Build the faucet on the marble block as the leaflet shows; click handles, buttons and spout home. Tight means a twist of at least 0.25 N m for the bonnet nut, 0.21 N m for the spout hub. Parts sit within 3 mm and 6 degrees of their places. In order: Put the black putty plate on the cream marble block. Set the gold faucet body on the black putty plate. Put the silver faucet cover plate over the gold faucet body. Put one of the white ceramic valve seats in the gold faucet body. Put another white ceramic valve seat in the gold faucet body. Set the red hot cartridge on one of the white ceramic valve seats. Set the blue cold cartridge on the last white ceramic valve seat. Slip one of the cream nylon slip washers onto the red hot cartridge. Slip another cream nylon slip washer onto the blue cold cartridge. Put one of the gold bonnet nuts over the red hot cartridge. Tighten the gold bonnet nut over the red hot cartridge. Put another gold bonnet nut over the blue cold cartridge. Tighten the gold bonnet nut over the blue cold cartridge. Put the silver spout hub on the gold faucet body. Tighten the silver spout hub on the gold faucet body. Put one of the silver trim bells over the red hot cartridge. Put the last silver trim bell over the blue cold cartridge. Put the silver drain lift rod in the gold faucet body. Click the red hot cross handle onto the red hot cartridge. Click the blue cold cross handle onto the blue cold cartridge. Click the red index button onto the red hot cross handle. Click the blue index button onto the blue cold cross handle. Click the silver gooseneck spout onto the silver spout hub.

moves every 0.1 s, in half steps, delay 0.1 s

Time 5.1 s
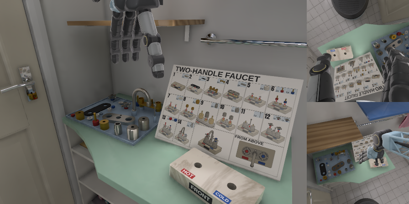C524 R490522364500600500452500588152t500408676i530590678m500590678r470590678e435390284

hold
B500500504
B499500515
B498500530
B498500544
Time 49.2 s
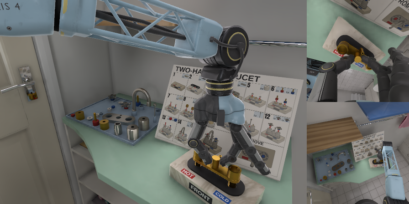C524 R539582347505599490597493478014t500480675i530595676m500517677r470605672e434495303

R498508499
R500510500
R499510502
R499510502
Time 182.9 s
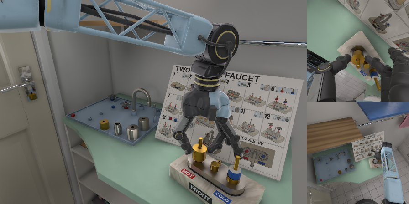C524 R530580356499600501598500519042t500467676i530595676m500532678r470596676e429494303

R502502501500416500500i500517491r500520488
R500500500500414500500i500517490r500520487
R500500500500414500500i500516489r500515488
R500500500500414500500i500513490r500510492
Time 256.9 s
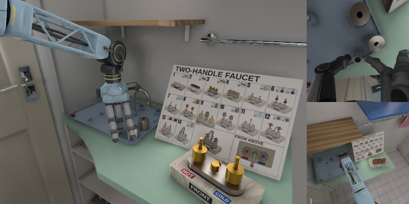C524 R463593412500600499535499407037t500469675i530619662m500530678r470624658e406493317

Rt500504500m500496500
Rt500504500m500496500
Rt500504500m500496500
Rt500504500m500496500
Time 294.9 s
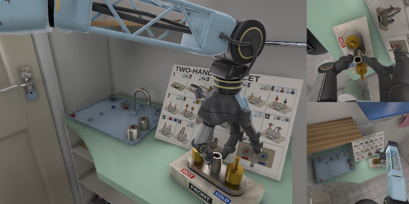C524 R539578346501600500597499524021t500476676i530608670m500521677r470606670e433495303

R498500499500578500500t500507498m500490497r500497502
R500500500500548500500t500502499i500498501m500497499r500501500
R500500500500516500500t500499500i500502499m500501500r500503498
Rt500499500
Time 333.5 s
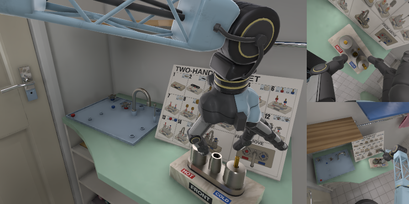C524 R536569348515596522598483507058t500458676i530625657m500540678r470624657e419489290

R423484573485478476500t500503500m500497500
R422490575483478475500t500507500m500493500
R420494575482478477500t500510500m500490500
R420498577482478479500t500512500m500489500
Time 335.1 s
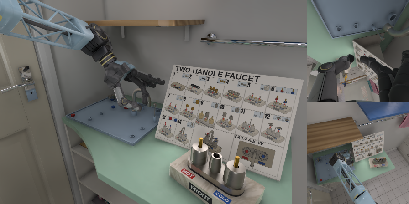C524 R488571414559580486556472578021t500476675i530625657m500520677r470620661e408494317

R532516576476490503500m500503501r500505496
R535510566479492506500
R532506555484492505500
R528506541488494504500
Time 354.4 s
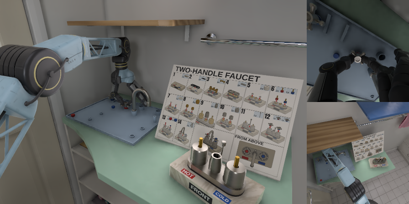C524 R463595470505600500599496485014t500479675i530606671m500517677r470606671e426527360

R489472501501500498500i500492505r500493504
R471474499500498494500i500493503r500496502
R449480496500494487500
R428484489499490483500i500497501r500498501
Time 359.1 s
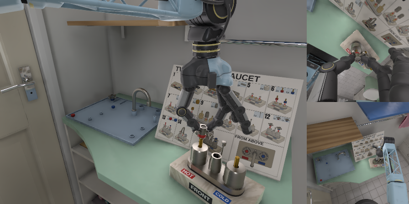C524 R531562356508600498600492503014t500480675i530596676m500517678r470599675e426492299

R497510501
R500510500
R500510500
R500510500
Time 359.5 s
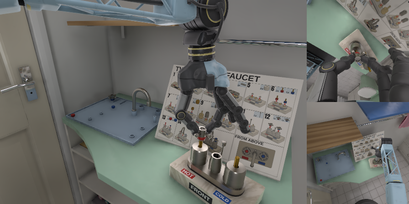C524 R531564356509599497599491506014t500480675i530596676m500517678r470599675e425492299

R501510498
R501512498
R500512500
R500510500
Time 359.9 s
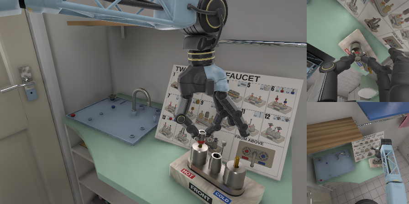C524 R531567356509600497599491506014t500480675i530596676m500517678r470599675e425492299

R500510500
R498510499
R498510499
R500508500
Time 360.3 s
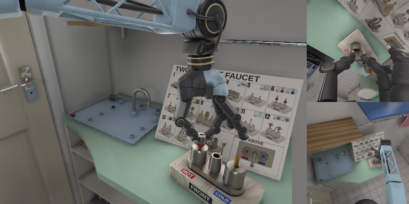C524 R530569356509599497599491506014t500480675i530596676m500517677r470599675e425492300

R500500500
hold
R500500500
hold
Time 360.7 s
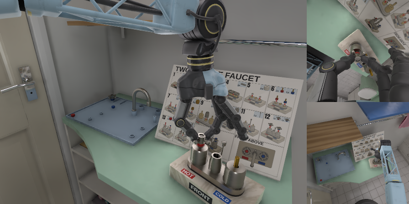C524 R530569356510599497599491506014t500480675i530596676m500517677r470599675e425492299

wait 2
R500504500
R500510500
R500514500
R500518500
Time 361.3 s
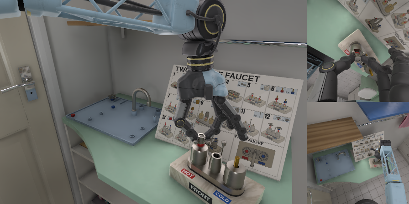C524 R530569356510599497599490506014t500480675i530596676m500517677r470599675e425492299

R500522500
R500522500
R500520500
hold
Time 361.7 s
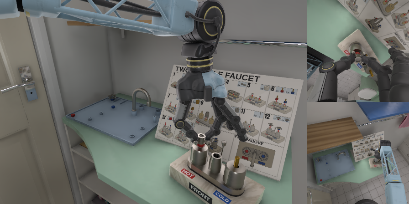C524 R530570356510599497599490506014t500480674i530596676m500518677r470599675e425492299

R502512501
R502504501
R502498501
R502496501
R500496500
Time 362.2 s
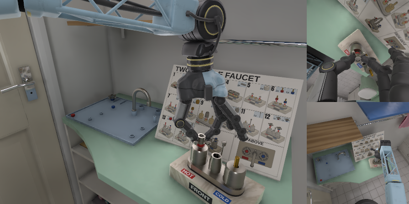C524 R530569356510599497599491506014t500480675i530596676m500518677r470599675e425492300

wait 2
Rt500515494i500499500m500477490
Rt500501500i500499500m500499500
Rt500499500i500501500m500501500
Ri500501500
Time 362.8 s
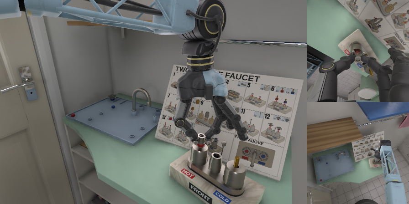C524 R530569356510599497599491506019t500478676i530596676m500520678r470599675e425492299

Rt500500499m500500499
Rt500500499
Rt500496499i500502499m500504499r500502499
Rt500492500i500515492m500508500r500513492
Rt500492501i500517490r500516490
Rt500496501i500516490m500504501r500515490
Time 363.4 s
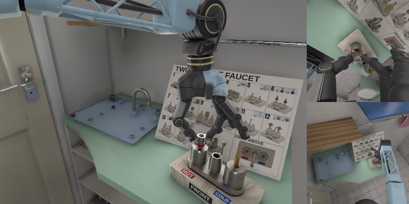C524 R530569356509599497599491506031t500472675i530608670m500526678r470609669e425492299

R500492500i500515489r500514490
R500476500i500512491r500510492
R493466508502500501500r500507494
R480470521504498499500i500504497
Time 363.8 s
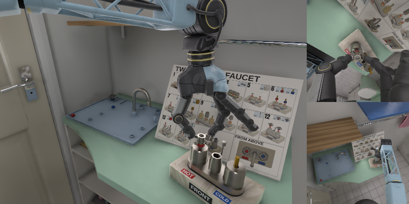C524 R530565356509600497599491506034t500470676i530622659m500528678r470622659e425492299

R465480537507496498500r500502498
R449486551509496497500
R438490566512496496500
R429494573512494496500i500502498
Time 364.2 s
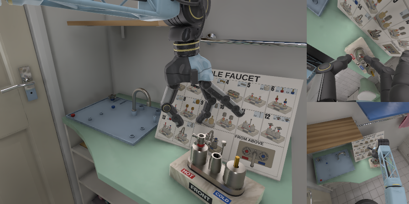C524 R520561367512599504599488508034t500470676i530623659m500528678r470624657e419490297

R428496577514494496500
R428498577514494496500
R428500577514494496500i500503497
R429502580514494496500
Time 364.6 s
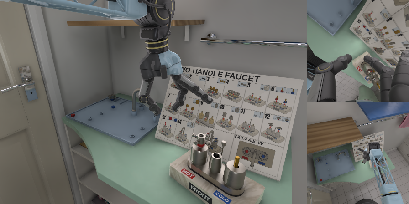C524 R504561384515598514598484512034t500470676i530623659m500528678r470625657e412488294

R433502581514494496500
R433504581514494496500
R434506583512494496500
R439508583512494496500
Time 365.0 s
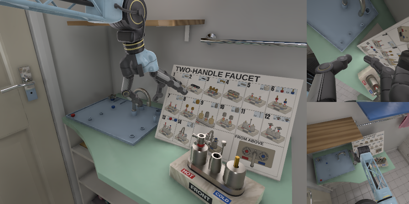C524 R489561403517596523597479514034t500470676i530622659m500528678r470625657e409488295

R442512584512496496500
R446512581511496497500
R445516583511494497500
R449518584511494499500
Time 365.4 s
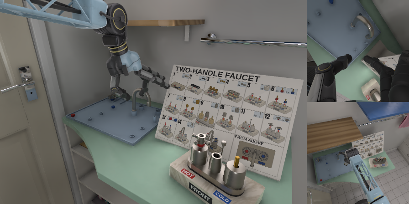C524 R479564419519593530596476516034t500470676i530622659m500528678r470625657e408488298

R447520588511496499500
R451524591511496499500
R451524589510496501500
R453528590510496501500
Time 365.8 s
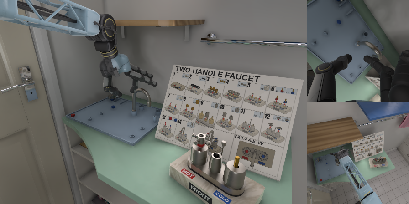C524 R466569441517591538595475517034t500470676i530622659m500528678r470625657e409491309

R453528590509496503500
R453530590507496504500
R458532589506498506500
R458532589506498508500
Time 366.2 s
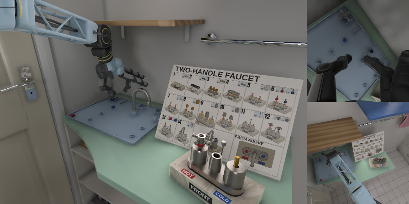C524 R456576460514590542596477518034t500470676i530622659m500528678r470625657e411497323

R460530590505498510500
R458530594503498511500
R458528594500498513500
R463524591499500515500
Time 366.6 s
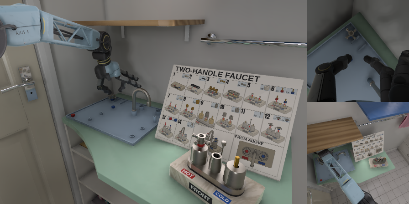C524 R447581478507590543597484519034t500470676i530622659m500528678r470625657e414504335

R468522582499500516500
R472522571497500514500
R480522552499500510500
R487524534500500506500
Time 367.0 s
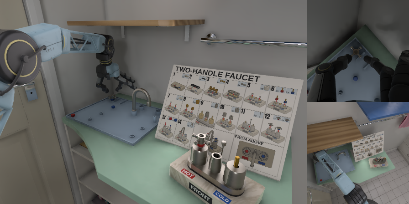C524 R440587496497591540598495519034t500470676i530622659m500528678r470625657e417520355

R497518516
R498508506
R500500500i500502498
Ri500504497
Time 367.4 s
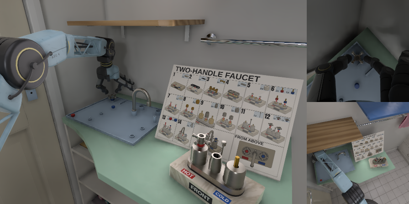C524 R439589498496591541598496519034t500470676i530622659m500528678r470625657e418522358

Ri500503498
Ri500503497
hold
Ri500499500
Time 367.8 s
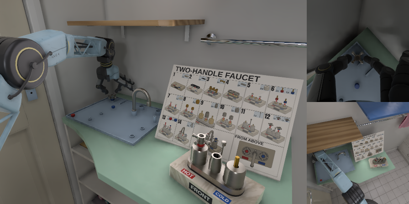C524 R439589498496591541598496519034t500470676i530623659m500528678r470625657e418522357

Ri500499501
R500506500i500505495
R500518500502498501500i500505495
R500526500i500505496
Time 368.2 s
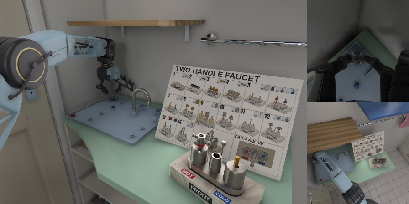C524 R439590498495591541598496519034t500470676i530621660m500528678r470625657e418522357

R501526498
R500520500
R502514501
R502506501
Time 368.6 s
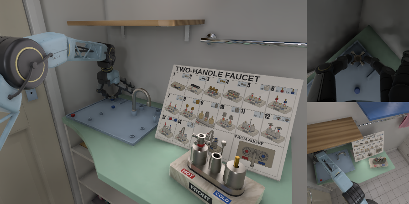C524 R439595498496591542598496519034t500470676i530624657m500528678r470625657e418521357

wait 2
Rt500501500m500498500
Rt500504500m500495500
Rm500495500
Rt500504500m500495500
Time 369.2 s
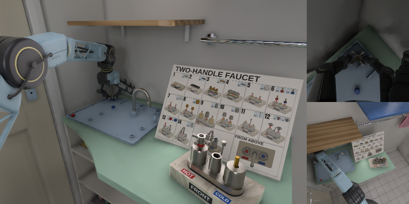C524 R439595498496591542598496519028t500473676i530624657m500524678r470625657e418521357

Rt500504500m500495500
Rt500504500m500495500
Rt500504500m500495500
Rt500504500m500499499
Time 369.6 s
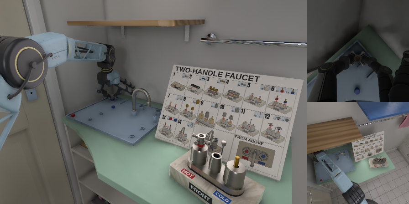C524 R439595498496591542598496519020t500477676i530624657m500520679r470625657e418521357

Rt500505498i500499500m500491496r500499501
Rt500515494i500494505m500474488r500494505
Rt500525488i500493506m500460478r500493506
Rt500525488i500492506m500460478r500492506
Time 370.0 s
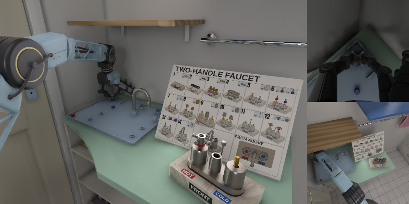C524 R439596498495591542598496519015t500479675i530620661m500517677r470620661e418522357

Rt500523490i500492506m500465482r500492506
Rt500517493i500492506m500472487r500492506
Rt500511496i500492505m500480492r500492505
Ri500492505r500492505
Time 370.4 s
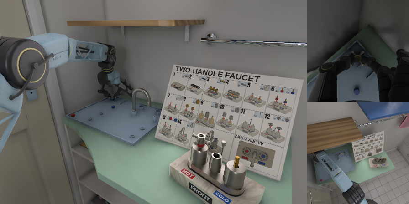C524 R439596498495591541598496520015t500479675i530610668m500518677r470611668e418522357

Ri500492505r500492505
R500498500i500492505r500492505
R499484496i500492504r500492505
R500468487501500498500i500493503r500493503
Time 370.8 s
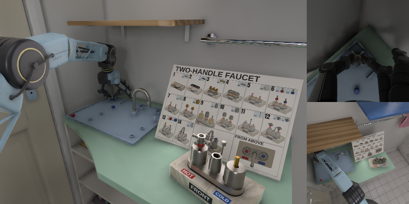C524 R439595498495591541598496520016t500478675i530600674m500518678r470601674e418521357

R501454466503502497500
R499452445504502495500t500514495i500497501m500478491r500497501
R501450422503502492500t500517493i500498501m500473488r500498501
R503452408503504491500t500520492m500469485
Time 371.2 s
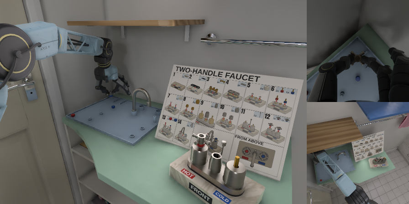C524 R439585487499590544598492518016t500479675i530595676m500517678r470596676e415510345

R508450401505504491500t500522490m500465482
R512450401503502492500t500525488m500462479
R518454403501504492500t500528487m500458476
R521456406500504494500
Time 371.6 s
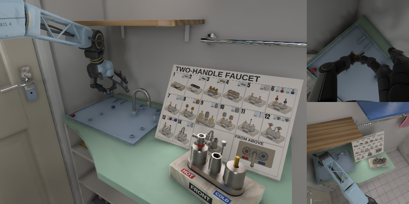C524 R442575466506588547598485515015t500479675i530595676m500517677r470595676e409496323

R526458410501504496500
R535464413t500527487
R542468413499504497500
R549470411
